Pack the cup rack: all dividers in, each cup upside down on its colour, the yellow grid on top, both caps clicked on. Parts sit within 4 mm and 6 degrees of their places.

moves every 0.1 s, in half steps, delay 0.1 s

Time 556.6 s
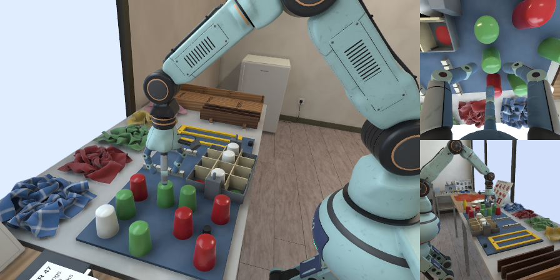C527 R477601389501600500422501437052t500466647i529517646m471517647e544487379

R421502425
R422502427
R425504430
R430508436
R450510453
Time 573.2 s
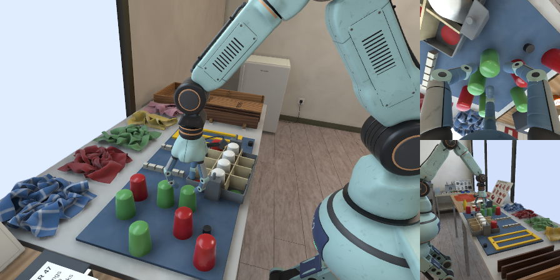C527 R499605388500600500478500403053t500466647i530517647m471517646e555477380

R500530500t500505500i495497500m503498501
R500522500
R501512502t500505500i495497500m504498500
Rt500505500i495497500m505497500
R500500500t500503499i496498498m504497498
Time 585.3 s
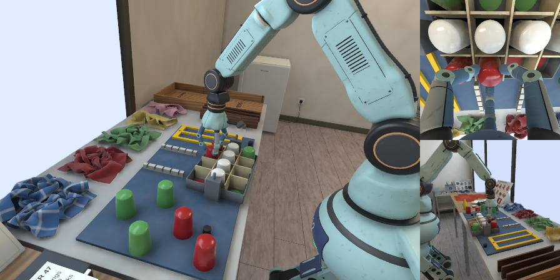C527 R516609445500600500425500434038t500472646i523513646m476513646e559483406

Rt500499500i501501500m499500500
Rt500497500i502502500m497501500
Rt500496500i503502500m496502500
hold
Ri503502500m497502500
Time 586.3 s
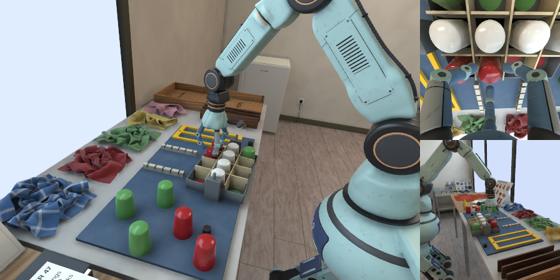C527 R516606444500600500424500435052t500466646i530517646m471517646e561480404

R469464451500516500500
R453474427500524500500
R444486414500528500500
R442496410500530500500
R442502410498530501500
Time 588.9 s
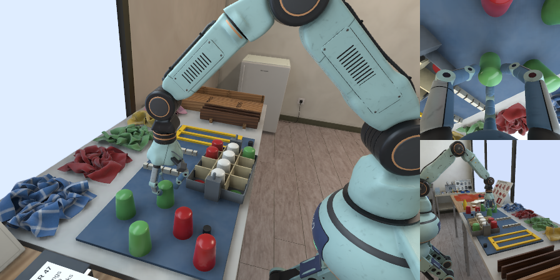C527 R482610392501600500401501490042t500472647i526515647m475515647e544488382

Rt500510496i488493495m512492495
R500494500
R501486502i490494496
R503472501
R505458502
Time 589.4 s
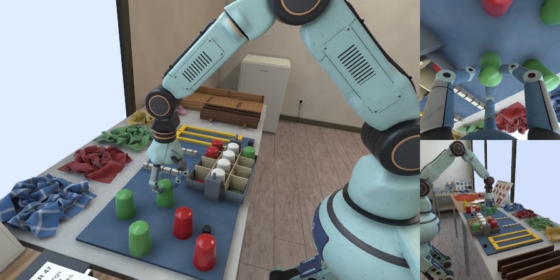C527 R482608392501600500401501490038t500473646i523514646m476514646e545486382

R512436507
R524418517500502500500
R542418531
R558432540500500500500
R570452548
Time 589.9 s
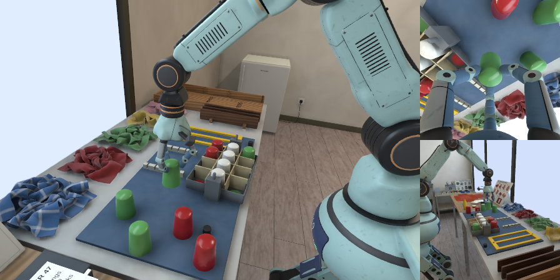C527 R489589397500600500400500491038t500473646i523514646m476514646e559474382

R578470553
R583484555
R584492557
R584498557
R584500557
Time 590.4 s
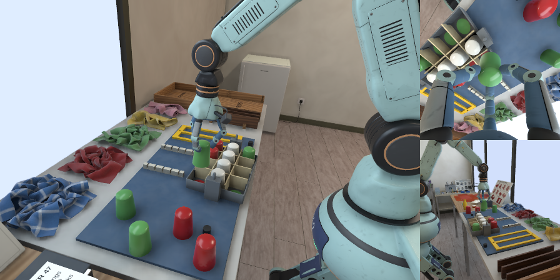C527 R511583411500600500400500490038t500473646i523514646m476514646e575466384

R587500558
R586502556
R584510557
R581518556
R573532549
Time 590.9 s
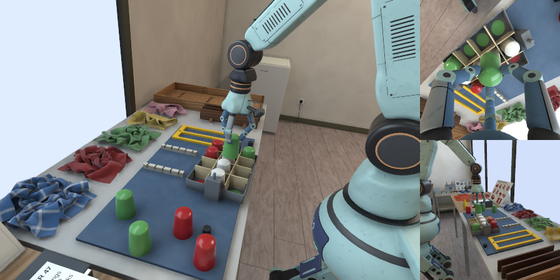C527 R535585427499600499400499490038t500473646i523514646m476514646e583463387

R560542540
R537540526
R515532513i491493496m512494495
R504518503
hold
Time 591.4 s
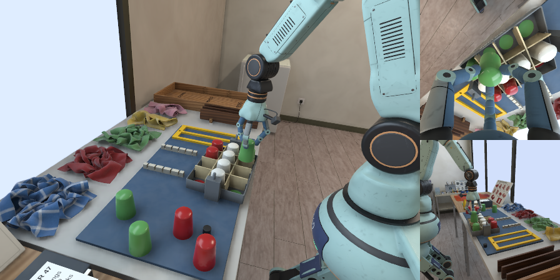C527 R546595434500600499400500490038t500473646i524513646m477514646e581465392

hold
R500500500
R500502500
R500508500i490494496m510493496
R502518499
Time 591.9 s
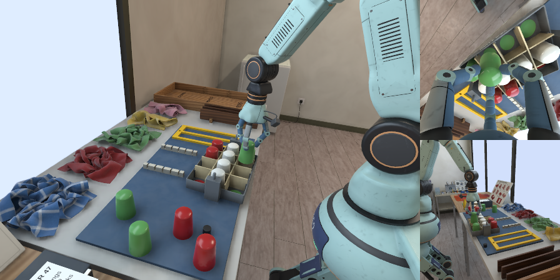C527 R546595434500600500400500490038t500473646i524513646m477514646e581465393

R502536499
R500548500
R499548503
R500542500
R502530499
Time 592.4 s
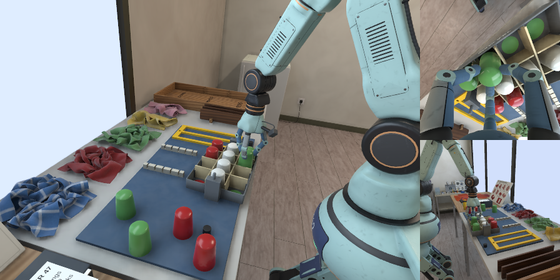C527 R546606435500600500400500490038t500473646i524513646m477514646e574470399

R500518500t500506498i492495497m508495497
Rt500502499i497498499m503498499
R500500500t500499500i501501500m499501500
Rt500497500i503502500m497502500
Rt500495500i504502500m496502500
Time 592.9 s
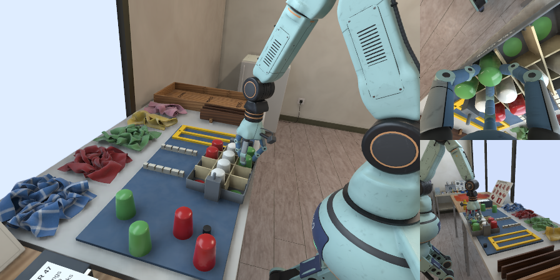C527 R546609434500600500400500490041t500472646i525514646m475515646e573472401

Rt500496500m497502500
Rt500497500i502501500m497501500
R500498500t500498500i502501500m498501500
R500488500
R499476498
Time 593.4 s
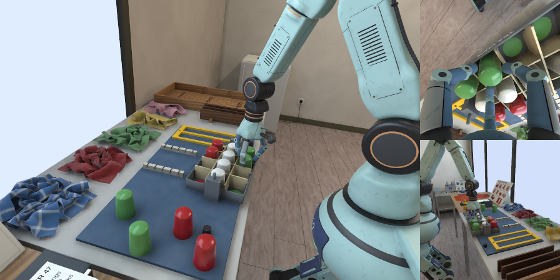C527 R546609434500600500400500490051t500466646i529516646m471517646e573471400

R492468488
R482462473
R465466448
R448474427
R441484417
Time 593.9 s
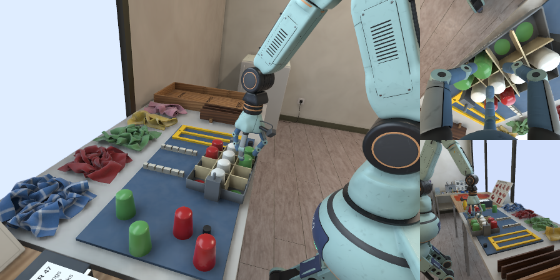C527 R541600426500600500400500491052t500466646i530517646m471517646e577466391

R441492417
R440498416
R439500414
R440500416
R440500416
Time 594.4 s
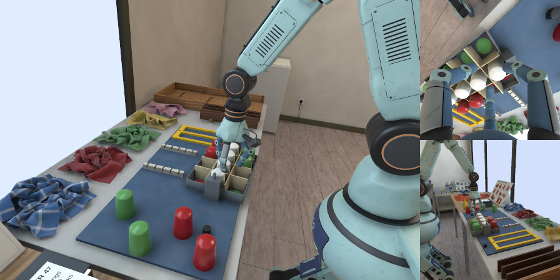C527 R524598403501600501400501491052t500466646i530517646m471517646e572467383

R439500414
R439502414
R439504414
R441506417
R442510419
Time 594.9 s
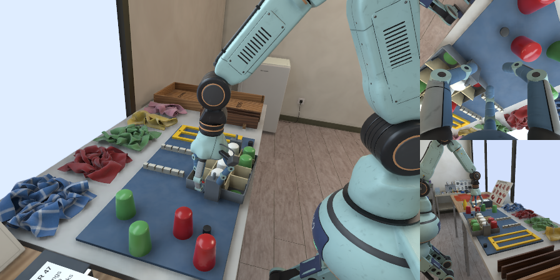C527 R508599380501600501400501490052t500466646i530517646m471517646e563471375

R450516426
R466520450
R480520472
R493512490
hold
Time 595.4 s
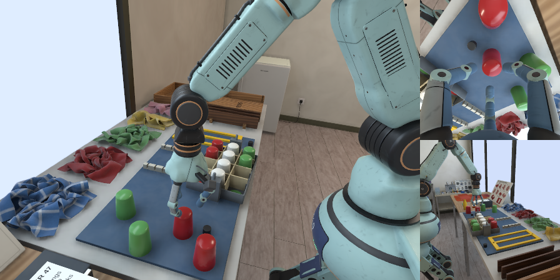C527 R498603366501600500400501491052t500466646i530517646m471517646e555476370

R500500500
hold
R500502500
R498510501500502500500
R498520501
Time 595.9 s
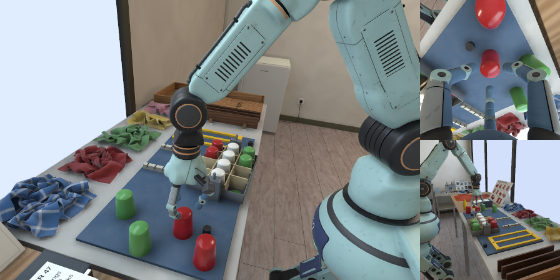C527 R498604366500600500400500491052t500466646i530517646m471517646e555477370

R500528500
R500530500t500504500i496498500m504498500
R500520500
R500510500t500504500m504498500
R500504500t500504500i497498500m504498500
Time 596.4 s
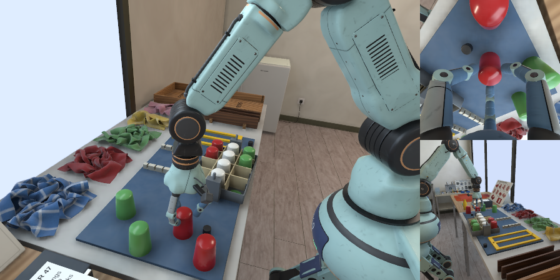C527 R498610366500600500400500491044t500470646i526515646m474515646e551479370

Rt500504500i497498500m504498500
Rt500499500i500501500m500499500
Rt500503499i496498499m504497499
R500494500t500507498i491495497m508495497
R501486502t500509497i489494496m511494495
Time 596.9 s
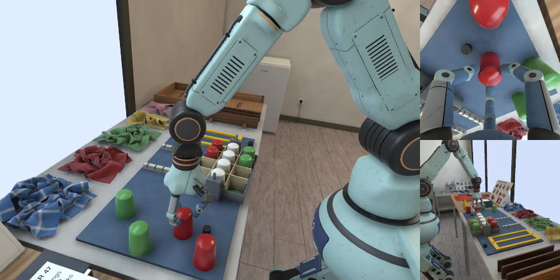C527 R498610366500600500400500491040t500472646i524514646m476514646e551479370

R501470502
R502454508m510494496
R504434522
R508424543500498500500
R514432569
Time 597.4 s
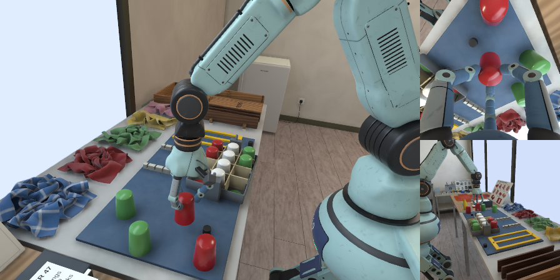C527 R499596371500600500400500491039t500473646i524513646m477514646e561472373

R518448587499498498500
R520468599499496498500
R521482606500496500500
R521492606502496499500
R521500606502496499500
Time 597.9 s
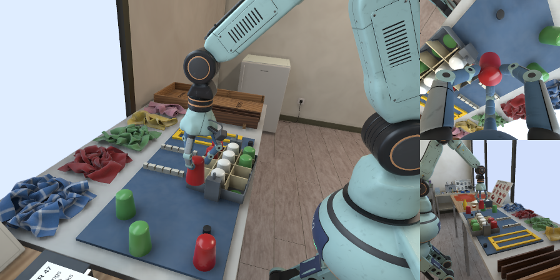C527 R504587398500600499401500487039t500473646i524513646m477514646e568469381

R522504607502496499500
R522508607502496499500
R521518601503496501500
R518526591503496501500
R512530561
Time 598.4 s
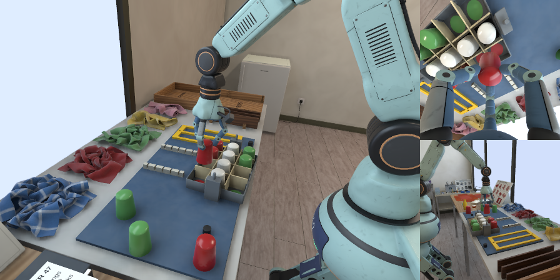C527 R510591426500600499401500483039t500473646i524513646m477514646e567472392

R507528532
R503516510
R501506502
hold
Ri490494496m509493497
R499500498
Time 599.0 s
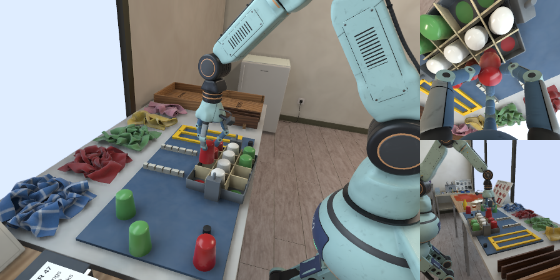C527 R511595430500600500401500483039t500473646i524513646m477514646e565474395

R499508498
R500518500
R500536500
R500548500
R500548500
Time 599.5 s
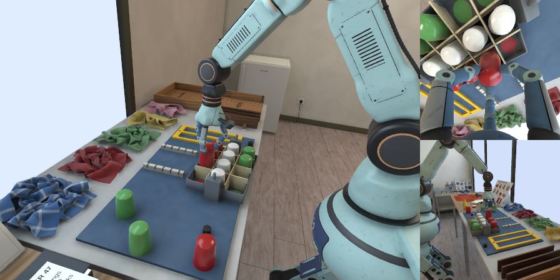C527 R511601430500600500401500483039t500473646i524513646m477513646e561477397

R500542500
R500530500
R500518500t500506498i492496497m507495497
R500508500t500502499i497499499m502498499
Rt500499500i501501500m499501500
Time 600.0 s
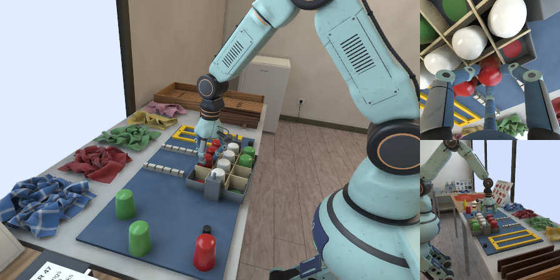C527 R511609430500600500401500483039t500472646i524513646m477514646e557480399

R502498499t500497500i503501500m497502500
Rt500495500i504502500m496502500
hold
Rm497502500
R500498500i502501500
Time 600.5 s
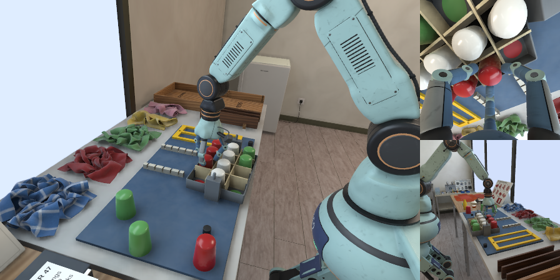C527 R511609430500600500401500483049t500467646i528516646m472516647e558480399

R500488500
R497476499t500499500i501501500
R489466492m499500500
R476458478
R455462458500502500500
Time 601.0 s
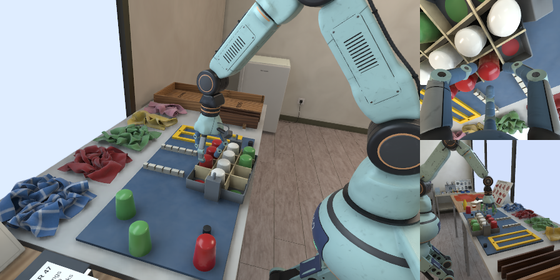C527 R509603428500600500401500483052t500466646i530517646m471517647e560477396

R436470438
R425482430499504498500
R423492426
R422496427498504501500
R422498427
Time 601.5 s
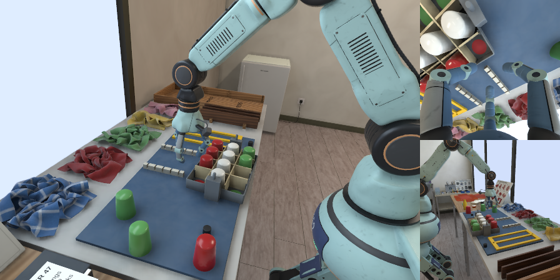C527 R491597411501600500401501486053t500466646i530517646m470517647e553481388

R422500427499504503500
R423502426
R423504426500504500500
R424506428500504500500
R425514430498504501500
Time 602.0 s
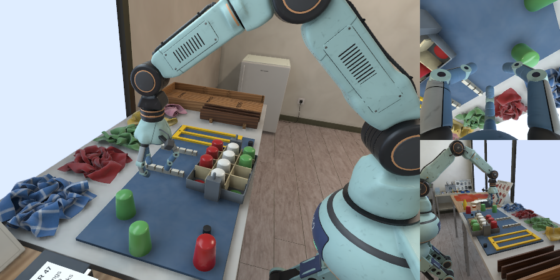C527 R469597391501600500401501490053t500466646i530517646m470517647e541491380

R433520437
R455524458499502503500
R475524477
R491516491
hold
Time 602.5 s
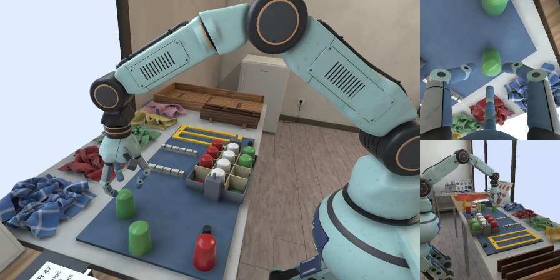C527 R456603379500600500400500492053t500466646i530517646m470517647e533501376

R501500502500500500500
hold
hold
R500510500
R498522501
R498530501500502500500
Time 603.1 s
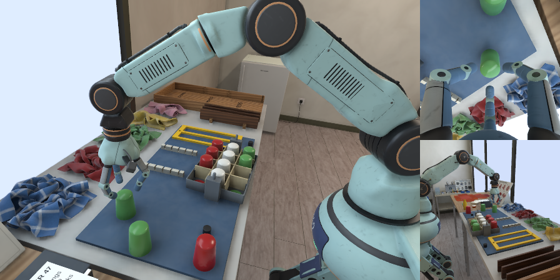C527 R456605379500600500400500492053t500466646i530517646m470517647e532502376

R500528500t500504500i496498500m504498500
R500520500
R500512500t500504500m504498500
Rt500504500i497498500m504498500
Rt500504500i497498500m504498500
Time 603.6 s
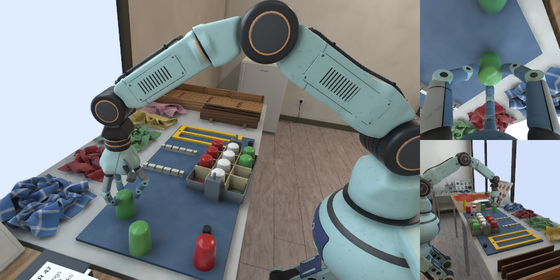C527 R456610379500600500400500493044t500470646i526515646m474515647e531504376

Rt500499500i500500501m501500500
Rt500502499i496498499m505497498
R500494500t500506497i491495496m509494496
R500486500t500509497i489494495m511493495
R502470499
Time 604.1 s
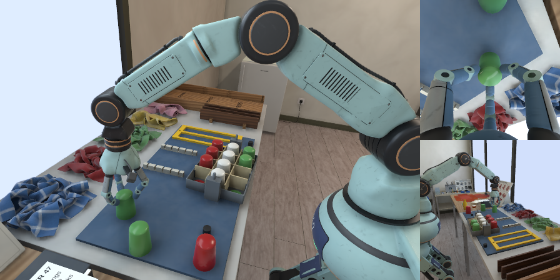C527 R456609379500600500400500493039t500472646i524513646m477513646e531503376

R505452502
R515428508i491495497m510495496
R528410515
R547410523
R567426532
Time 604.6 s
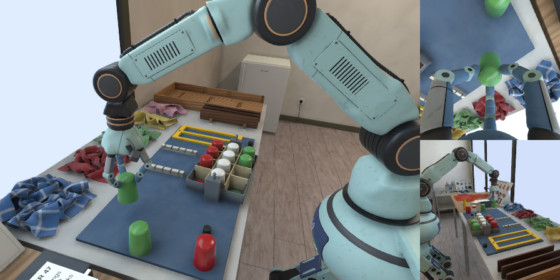C527 R461591381500600500400500493038t500473646i524513646m477514646e541490377

R582448540
R591466544
R596484546
R597494548
R597498548
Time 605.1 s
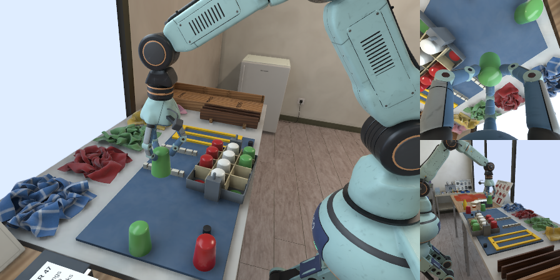C527 R485581393500600500400500493038t500473645i524513646m477514646e560473380

R600498549
R599500547
R597500548
R597502548
R597504548
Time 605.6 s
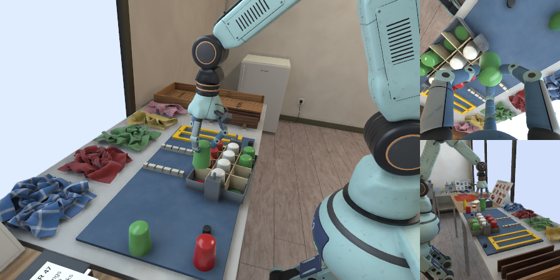C527 R512581406500600499400499493038t500473645i524513646m477514646e578464382

R596512546
R594522545
R582538540
R566552534
R539550521
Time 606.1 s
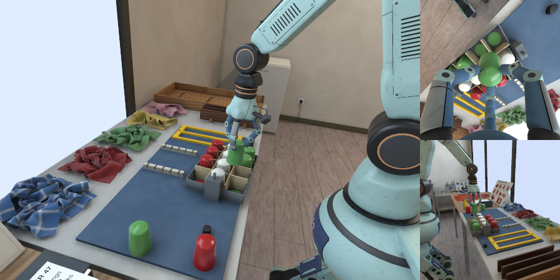C527 R537588417500600499400499493038t500473645i524513646m477514646e584462384

R515538508
R505520502
hold
R500500500
hold
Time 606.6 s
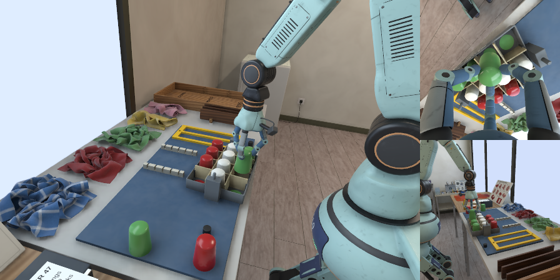C527 R541595419500600500400500493038t500473645i524513646m477514646e582464386

R500502500
R500508500
R499520498
R497536499
R498548501
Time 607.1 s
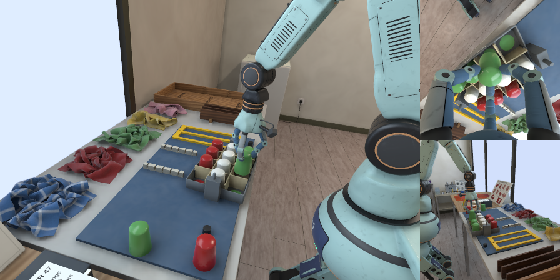C527 R541598419500600500400500493038t500473645i524513646m477514646e578465388

R500548500
R502540499
R502530499
R500520500t500505498i492497497m507495497
Rt500502499i497499499m502498499
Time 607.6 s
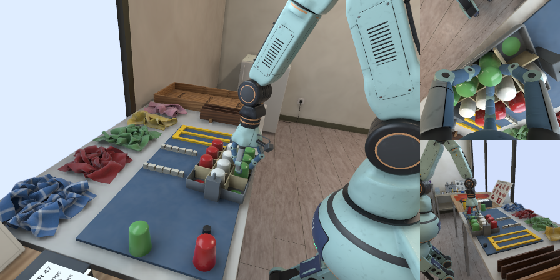C527 R541609419500600499400500493038t500473645i524513646m477514646e571470394

R500500500t500499500i501500500m499501500
Rt500497500i503501500m498502500
Rt500496500i504502500m497502500
hold
Rm497502500
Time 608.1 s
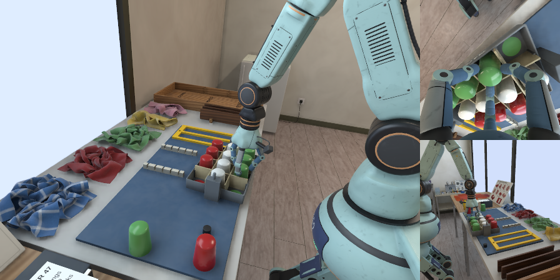C527 R541609419500600500400500493046t500469646i527515646m474515646e571470394

R500498500t500499500i502501500m497501500
R500488500t500498501
R498476496i501501501
R494466483
R488460466
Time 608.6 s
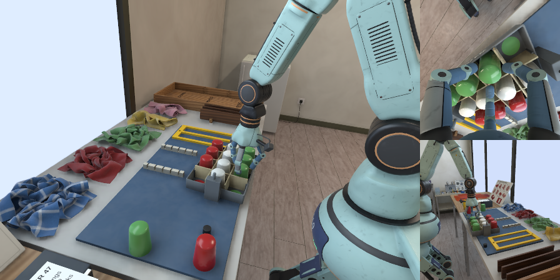C527 R541606419500600500400500493052t500466646i529517646m471517646e575467390

R476466438m499501501
R465474412
R461484399
R460494397
R459498395
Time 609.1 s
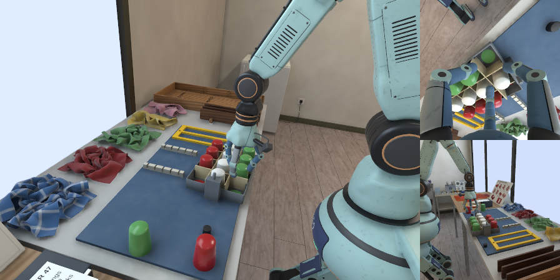C527 R533599398500600501400501493053t500466647i530517647m470518647e578464380

R459500395
R459500395
R462502396
R461504394
R460504397
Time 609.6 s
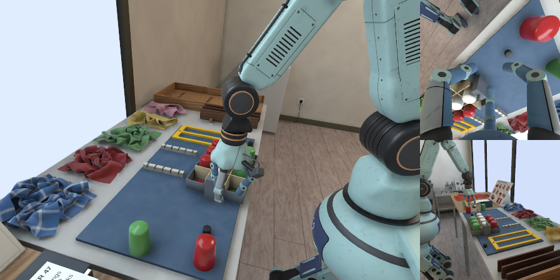C527 R522598369501600501400501493053t500466647i530517647m470518647e572466371

R461510399
R465516406
R473522433
R485522461
R494514483
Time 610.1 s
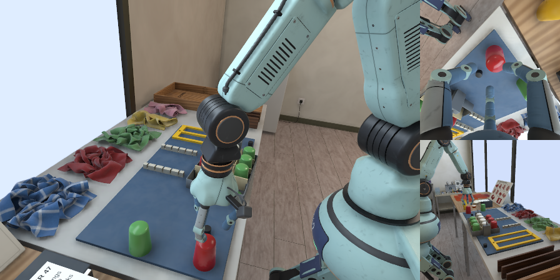C527 R513602347501600501400501493053t500466647i530517647m470518647e563471363

R498506496
hold
hold
R500510500
R500520500500502500500
